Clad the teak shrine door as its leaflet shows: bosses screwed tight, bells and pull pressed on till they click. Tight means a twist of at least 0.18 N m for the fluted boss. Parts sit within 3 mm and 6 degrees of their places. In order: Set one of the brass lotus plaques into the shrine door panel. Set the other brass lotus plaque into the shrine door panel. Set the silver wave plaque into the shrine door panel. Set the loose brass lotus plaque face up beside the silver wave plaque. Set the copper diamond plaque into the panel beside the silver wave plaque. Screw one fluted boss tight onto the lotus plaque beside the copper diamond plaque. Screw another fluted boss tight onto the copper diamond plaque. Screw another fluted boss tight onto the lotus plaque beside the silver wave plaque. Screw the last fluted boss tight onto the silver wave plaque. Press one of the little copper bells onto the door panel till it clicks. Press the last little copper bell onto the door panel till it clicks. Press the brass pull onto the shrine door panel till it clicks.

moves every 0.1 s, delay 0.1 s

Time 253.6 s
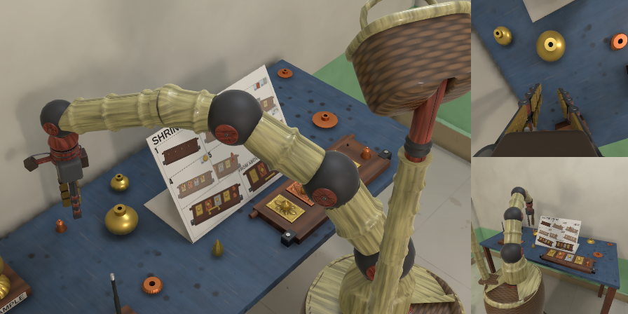C543 R403819560497600501541502409036e504723526

R472514513500500498500
R479513511
R487512508
R495510504500500501500
R500507501
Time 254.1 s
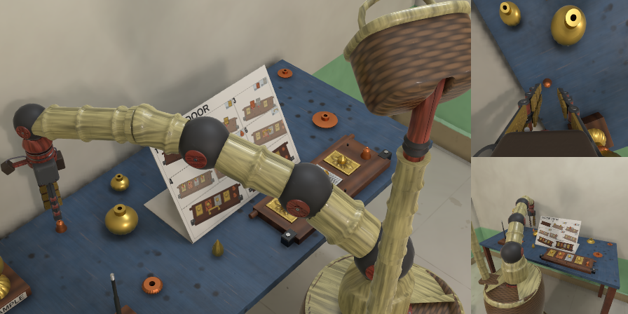C543 R390827566501600500541500409036e489745532

R501504501
hold
R502500500
hold
hold
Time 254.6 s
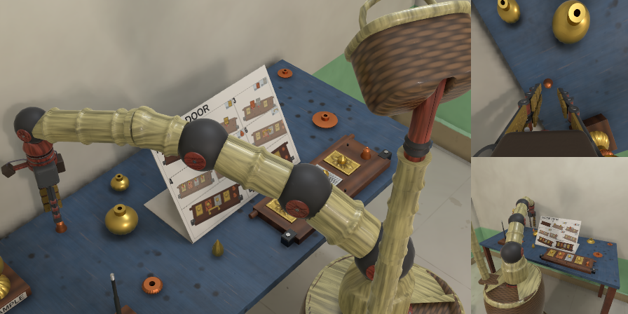C543 R390829566500600500541500409036e488746532

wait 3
R503498502
hold
R503498501
hold
hold
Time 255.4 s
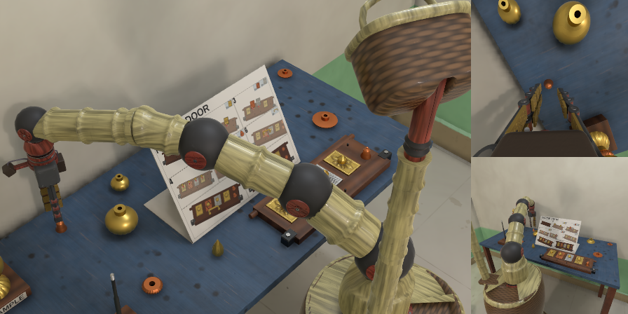C543 R390829567500600500541500409036e489746532

R503506501
R504513503
R504520503
R502520502
R502518501
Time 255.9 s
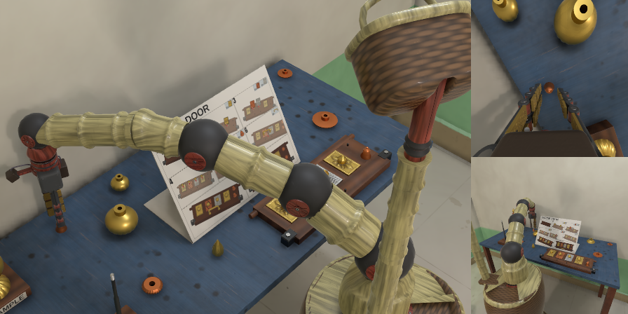C543 R391836567500600500541500409036e488747533

R502512500500500501473
R502506500
R502502500
hold
hold
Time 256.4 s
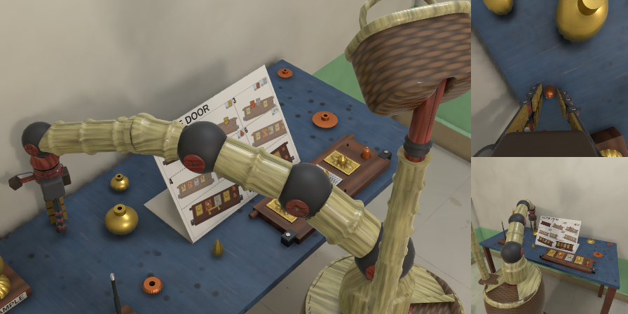C543 R391841568500600500541500409027e488749533

hold
hold
R505488499
R511478496
R523469491500500501500
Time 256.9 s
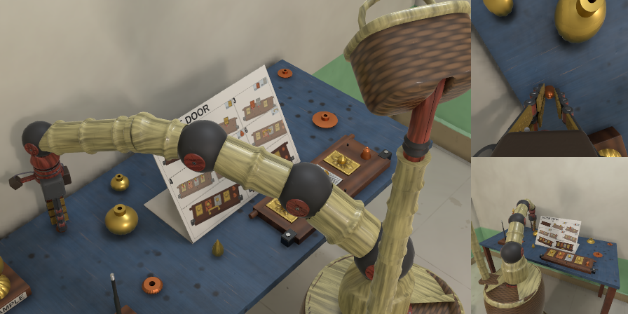C543 R393838567500600500541500409020e490745533

R536469486501500502500
R544469484501500503500
R546470483501500504500
R547472485501500505500
R548473486502500506500
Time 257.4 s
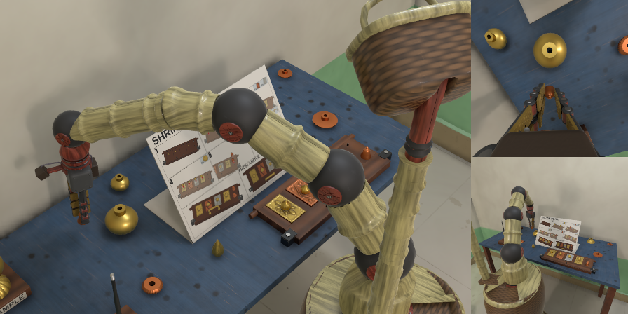C543 R412825559493600502541505409020e506722527

R550473487502501507500
R551474487503501507500
R552476490503500507500
R552477492503500506500
R553479495502500505500
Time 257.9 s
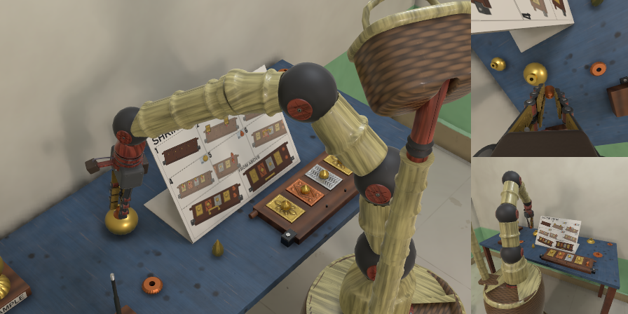C543 R438813553479597508539516409020e537700517

R555482499502500505500
R556486505503500503500
R556489511503500502500
R554494517503501500500
R553499523503501499500
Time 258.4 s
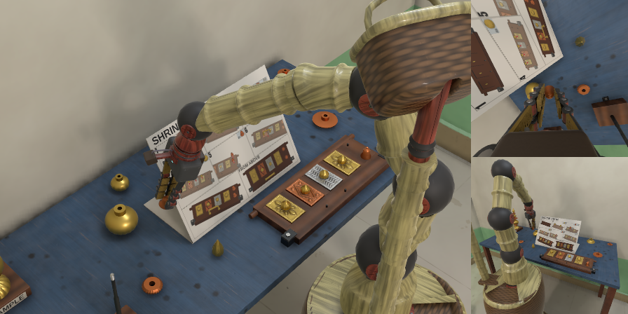C543 R467806554471595512538523410020e567691508

R551503528503501497500
R549505531503501497500
R547507534503501496500
R546508536504501496500
R545509537504501496500
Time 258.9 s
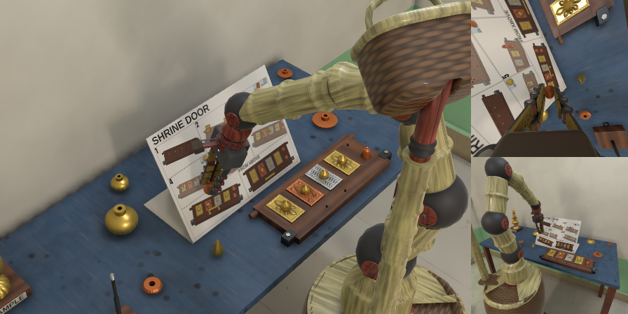C543 R492809569475595517538526411020e580690504

R545509538504501496500
R545509538503501496500
R545508538503501495500
R545508538502501494500
R545507537501501493500
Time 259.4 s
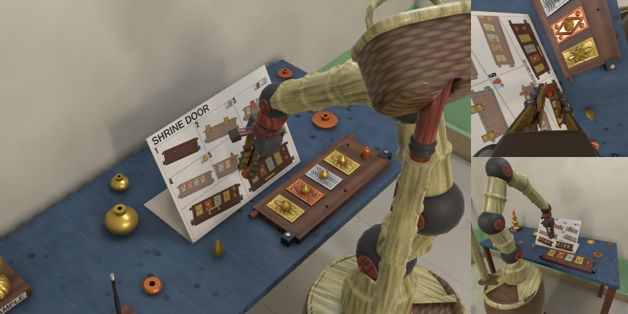C543 R518815590482596522539528412020e580690505

R545507537499501493500
R546506537498501493500
R547507536496501493500
R547506536495500493500
R546506536494500494500
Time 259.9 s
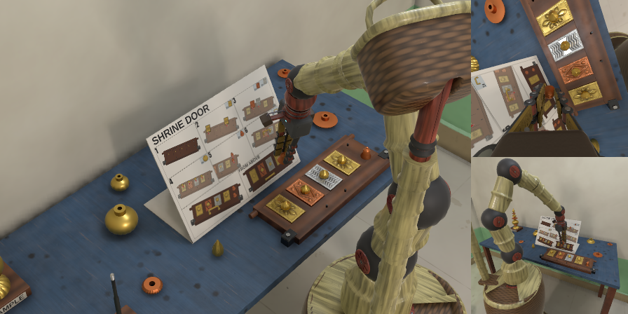C543 R539819606491598517540519410020e577691514

R546506536494500495500
R547506535494500496500
R547506534494500496500
R547506534495501497500
R546507534496500497500
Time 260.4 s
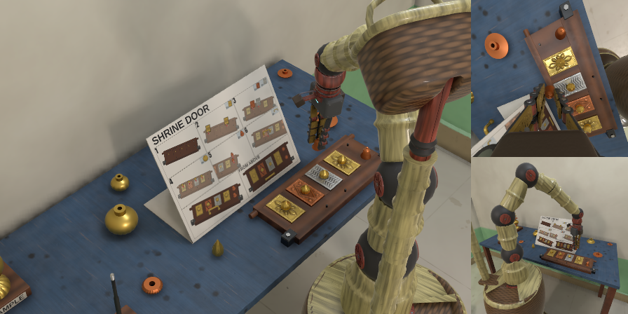C543 R563823624498600505541506409020e577695534

R542507531497500498500
R537506527498500499500
R530506521499500499500
R524506516
R515507510
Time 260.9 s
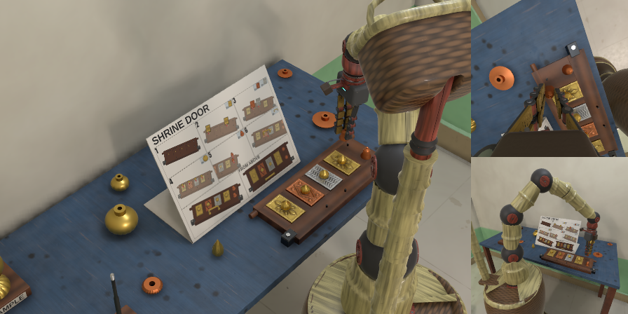C543 R583827638500600500541500409020e583701550

R507508505
R502506501
R501504500
Re499500508
R501500499
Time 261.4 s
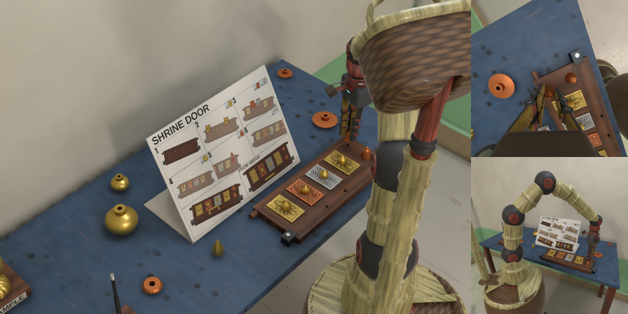C543 R585830640500600501541500409020e584703554

R500499499
hold
hold
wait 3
R499498498
R499498497
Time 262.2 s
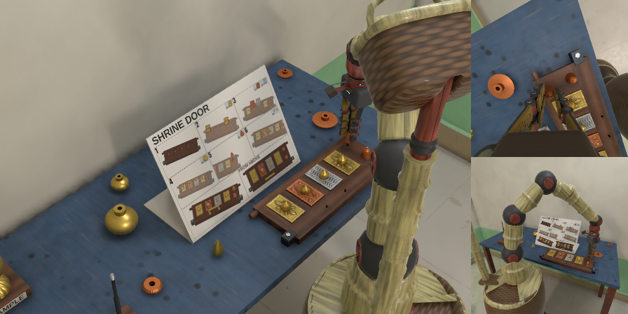C543 R585831640500600501541500409020e584703554

hold
hold
hold
R501502500
R501504500
R501505500
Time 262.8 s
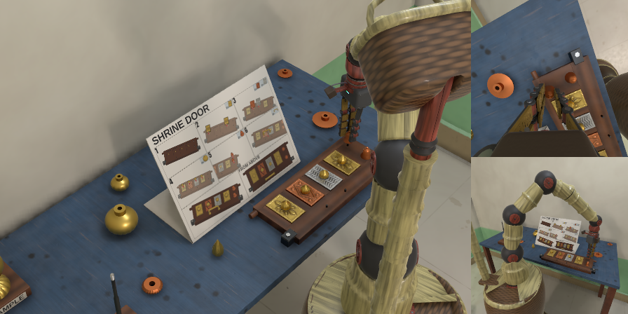C543 R585831640500600501541500409020e584703554

R501504499
R500504498
R500504498
R500505499
R500505499
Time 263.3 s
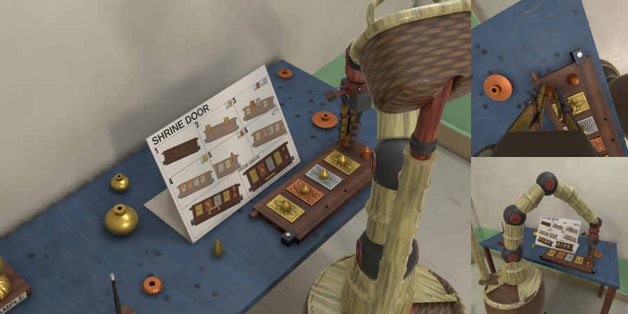C543 R585834640500600501541500409020e584704556

R501506498
R501508498
R501509498
R500513498
R500514498
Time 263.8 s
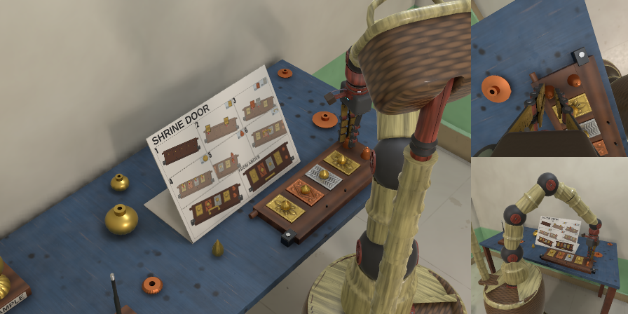C543 R585836640500600501541501409020e584705557

R500514498
hold
hold
R500509498
R500504498
R500500498
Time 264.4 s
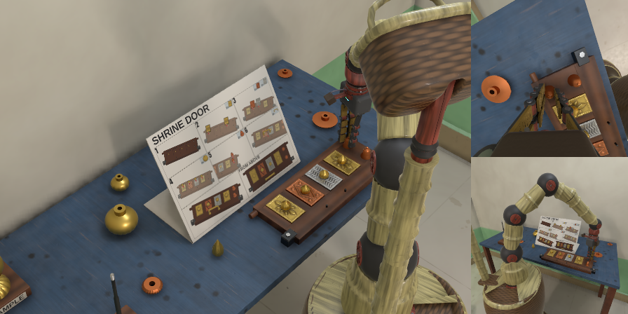C543 R585837640500600501541501409020e584706558

R500497498
R500496498
hold
hold
R500497498500500500513
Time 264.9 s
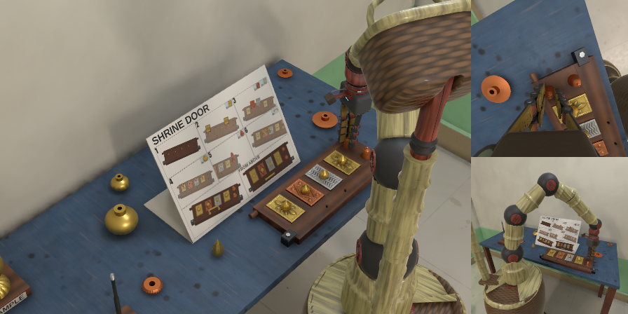C543 R585837640500600501541501409020e584705557

R500498498
hold
R500496498
R501488499
R499477501
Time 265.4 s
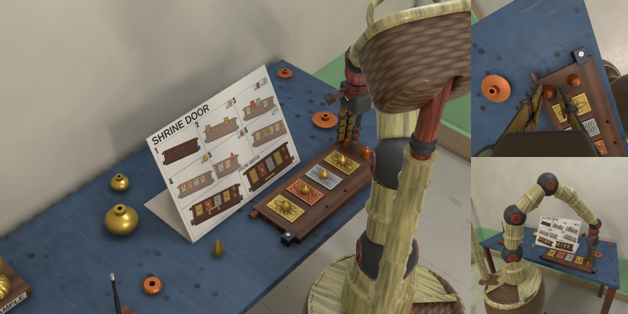C543 R585836640500600501541500409034e584705557

R487469508500499500500
R473468516499498500494
R463471523499497500500
R459475527500496500500
R457478527500496501500
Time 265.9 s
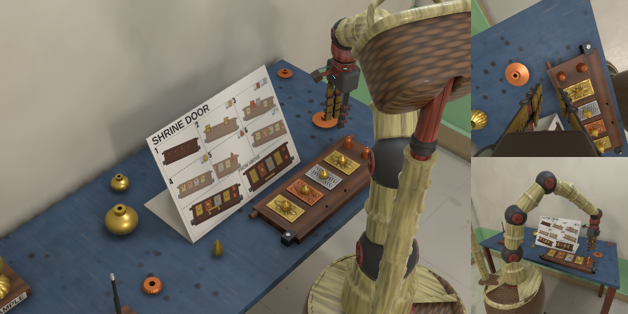C543 R574821648501600500544500410033e580703556

R457479526500497501500
R457480526501497501500
R455481527501496501500
R454484526500496501500
R453486525500497501500
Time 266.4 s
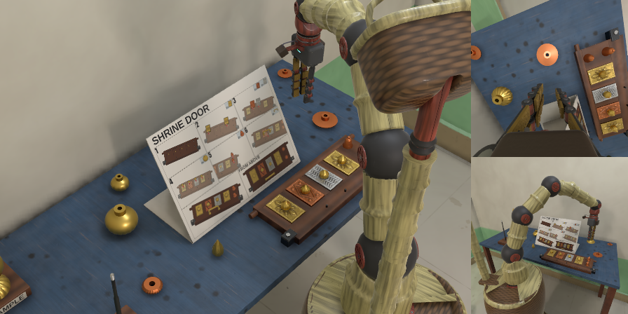C543 R550811663500600500550500413027e571708565

R452489522500497500500
R450491519501497500500
R448496513501496501500
R447501505501496501500
R448506495501497501500
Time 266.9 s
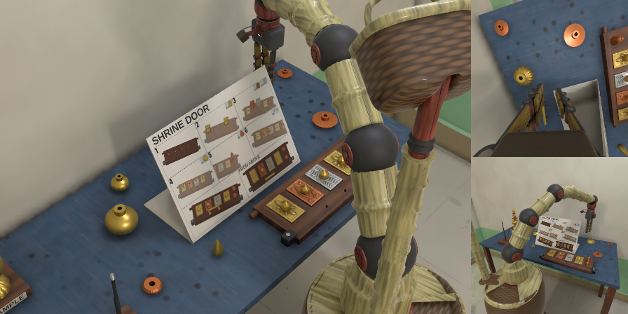C543 R524808673501600500555499417027e558719576

R449511487501497501500
R452514480500497501500
R457517476500497500500
R464518476500497500500
R471518478500497501500
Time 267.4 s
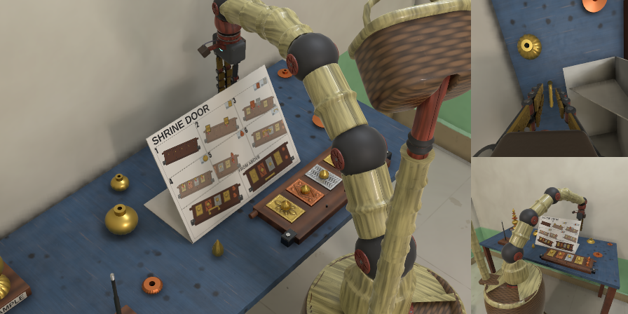C543 R496816665501600500560499420027e543724575

R479516482
R486513486
R493511491
R498510496
R500507498
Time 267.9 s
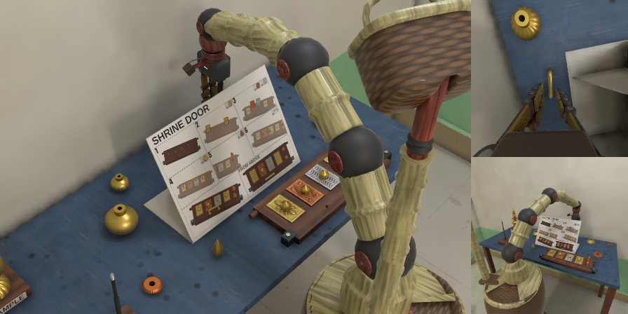C543 R489824659500600500561500421027e540725573

R500503499
hold
hold
hold
R502506498
R503514498501501500500
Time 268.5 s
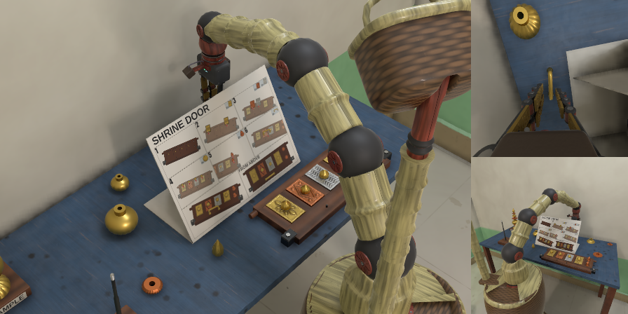C543 R489826659500600499561500421027e540726573

R503521497
R502521498
R501518497
R501512498500500500472
R500506498
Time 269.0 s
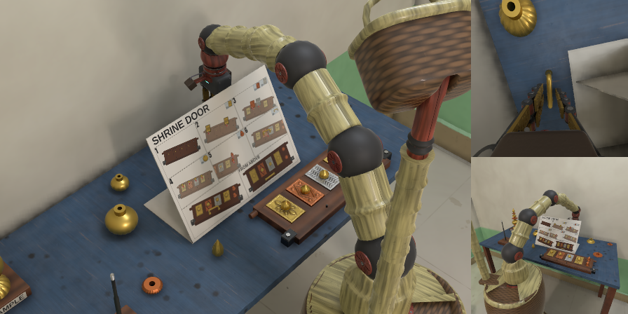C543 R490836659500600500561500421027e539728575

R501503499
hold
hold
hold
hold
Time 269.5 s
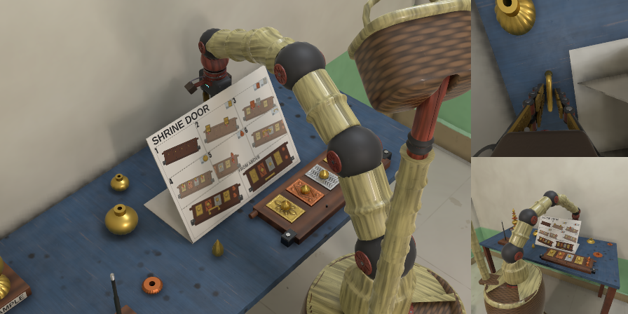C543 R490838659500600500561500421021e539729575

hold
hold
hold
hold
R500486499
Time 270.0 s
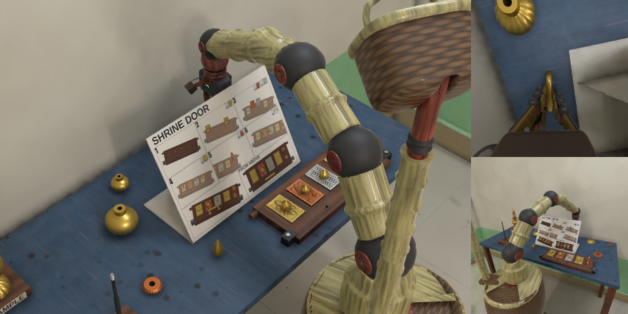C543 R490838659500600500561500421010e539729575

R500473499
R500456499
R501446498
R502440497
R503440496
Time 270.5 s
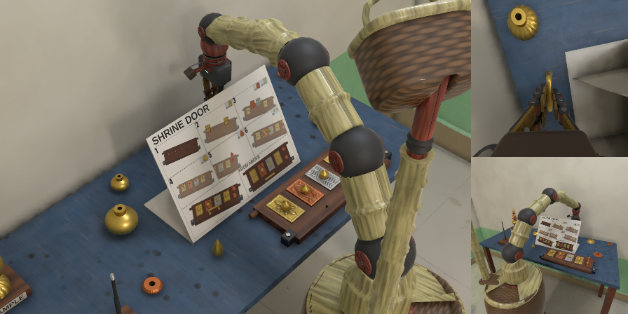C543 R490823659500600500561500421010e541724572

R504441496
R506441495
R508441493500499500500
R510441491500498500500
R513443488500496500500
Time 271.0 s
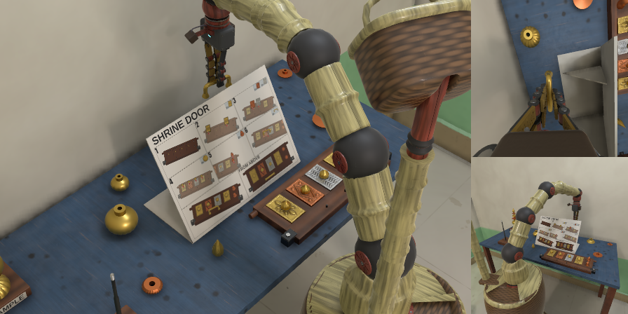C543 R493790656500600501561501421010e546713565

R517445485500494500500
R523450481500493500500
R528455476500493500500
R535469469500493499500
R539484465500494499500
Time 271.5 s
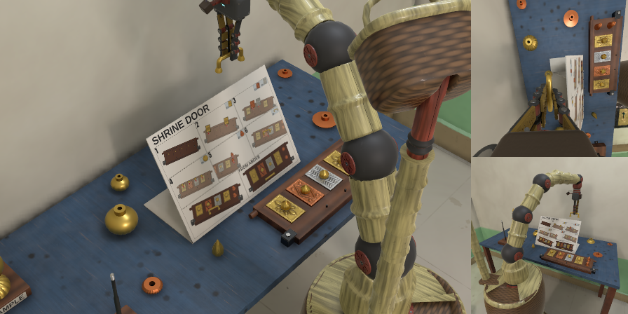C543 R503767648499600501569501427010e553703556

R540504464
R538519465
R536529467
R535532469
R534533469
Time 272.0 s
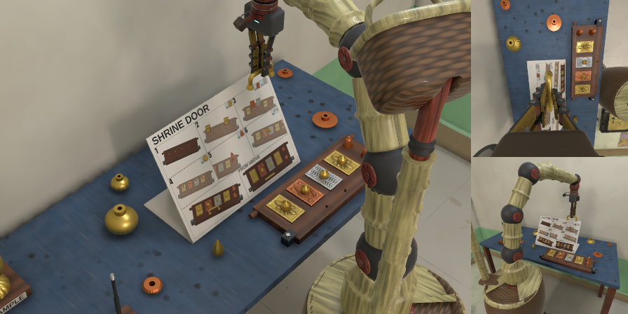C543 R523771630500600501572501431010e567692536

R535533469
R535532468
R535532468
R534532469
R534533469
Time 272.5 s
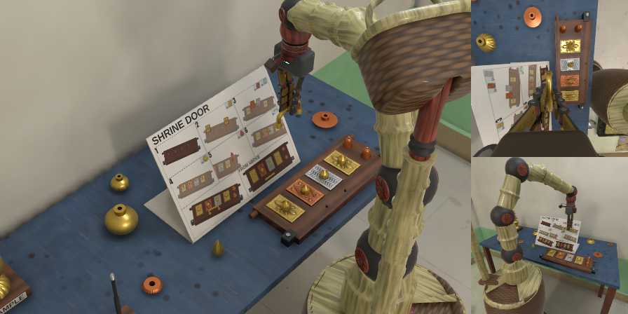C543 R541790614500600501573501431010e576689522

R535533469
R535533469
R534532469e507499485
R533532470e505499488
R530530474e504500491
